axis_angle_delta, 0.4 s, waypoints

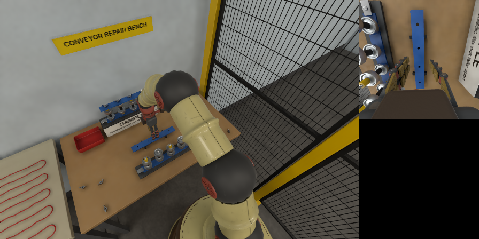R 640 157 88, -1 0 -100, 96 26 -1, 60. Base. Camera 51 171 937, 59 -19 -79, -30 -95 0

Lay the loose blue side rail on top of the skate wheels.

position: 0.0 -0.1 -5.5; rotation: -0.79 -0.61 0.11 0.4; gripper: 5.6
base: 0.0 0.0 0.0
